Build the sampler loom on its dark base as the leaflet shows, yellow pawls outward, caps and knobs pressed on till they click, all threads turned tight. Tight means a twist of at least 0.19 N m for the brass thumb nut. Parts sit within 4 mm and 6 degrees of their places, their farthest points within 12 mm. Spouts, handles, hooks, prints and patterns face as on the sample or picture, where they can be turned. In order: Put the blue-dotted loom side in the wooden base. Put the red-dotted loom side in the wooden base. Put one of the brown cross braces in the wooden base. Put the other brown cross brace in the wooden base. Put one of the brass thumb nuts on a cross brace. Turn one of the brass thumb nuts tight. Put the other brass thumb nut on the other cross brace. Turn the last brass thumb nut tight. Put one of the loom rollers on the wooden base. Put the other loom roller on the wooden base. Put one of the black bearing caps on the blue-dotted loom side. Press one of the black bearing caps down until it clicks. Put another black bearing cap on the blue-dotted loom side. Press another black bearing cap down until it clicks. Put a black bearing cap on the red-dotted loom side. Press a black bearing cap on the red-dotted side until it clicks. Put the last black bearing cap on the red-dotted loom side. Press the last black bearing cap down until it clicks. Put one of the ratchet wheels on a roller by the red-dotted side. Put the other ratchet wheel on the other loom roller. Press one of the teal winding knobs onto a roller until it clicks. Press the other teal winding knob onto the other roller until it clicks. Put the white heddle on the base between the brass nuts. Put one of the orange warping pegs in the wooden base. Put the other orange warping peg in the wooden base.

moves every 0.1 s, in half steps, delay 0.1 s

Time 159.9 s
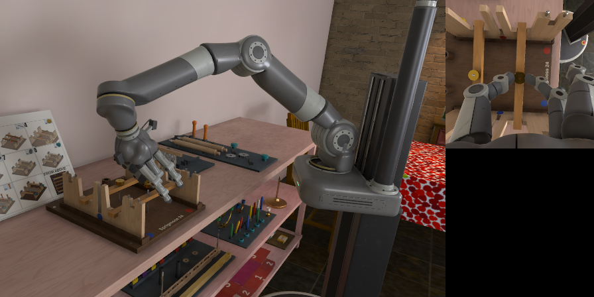C518 R454606490522588542586502449020t500477675i530594676m500521678r470595676e520514511

R500500498514500495500t500511496m500483494
Rt500507498m500489497r500499500
Rt500505499m500493498
hold
Rt500505498
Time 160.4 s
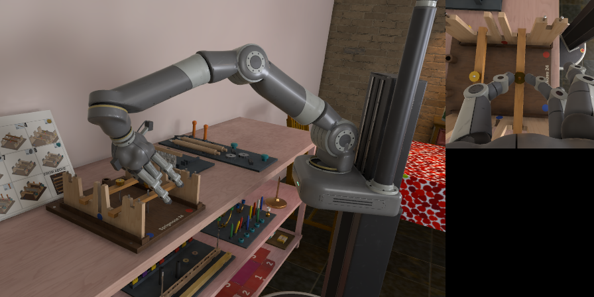C518 R454606490525584549586504449020t500477676i530594676m500520678r470594676e518520504

hold
hold
R502508502496500502500
R502514502494500504500
R502516502t500506498m500491497r500501500
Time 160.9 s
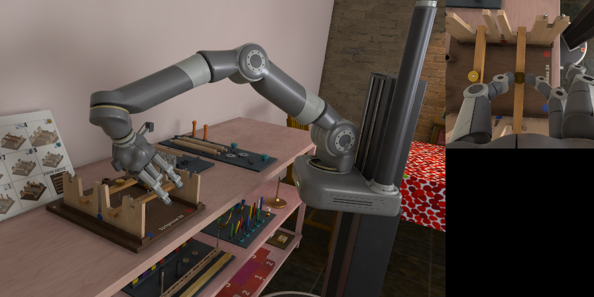C518 R454608490524585548586504449020t500477675i530594676m500521678r470594676e518519505

R502516500t500505498m500492497
R500518498
R500522500t500507498m500490497
R500518500t500508498m500488497
Rt500509497m500486496
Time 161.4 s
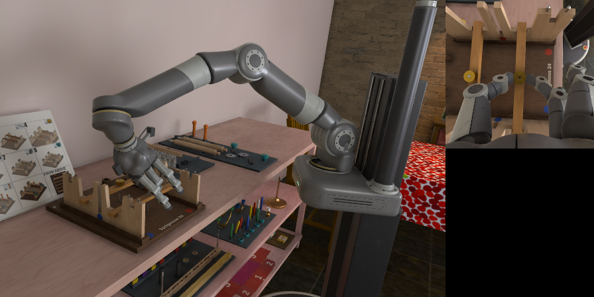C518 R454611490523585547586505449020t500477675i530594676m500520677r470595676e517519506

Rt500510497m500484495
Rt500512496m500482494
Rm500482493
hold
hold
